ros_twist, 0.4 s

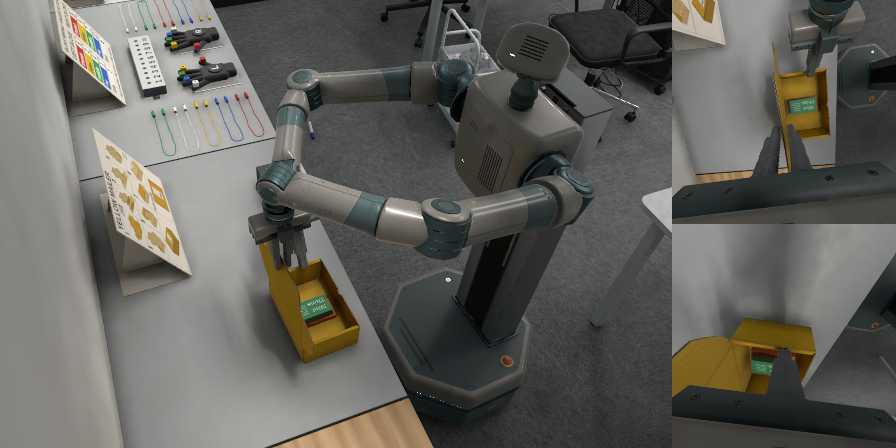R 622 -50 97, 0 47 -88, -100 0 -1, 0. L 724 63 288, -1 1 -100, -100 0 1, 15. Base. Camera 1030 894 1427, -31 -58 -75, -90 43 4

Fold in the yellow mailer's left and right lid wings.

right_twist: {linear: {x: -0.001, y: 0.000, z: 0.000}, angular: {x: 0.00, y: 0.00, z: 0.00}}
right_gripper: {position: 0.000}
left_twist: {linear: {x: 0.002, y: 0.001, z: -0.003}, angular: {x: -0.02, y: 0.00, z: 0.00}}
left_gripper: {position: 0.009}
cmd_vel: {linear: {x: 0.000, y: 0.000}, angular: {z: 0.000}}
